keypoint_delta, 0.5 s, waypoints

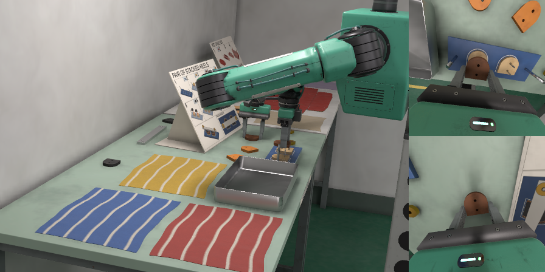R 221 601 2249, -1 100 0, -97 -1 24, 52. L 300 538 1950, 1 100 1, 27 -1 96, 52. Base. Camera 614, 2 26 96, 100 -6 0

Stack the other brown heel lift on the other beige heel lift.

R500500500486500504515500497 L501506500494500486501500515 B500500500
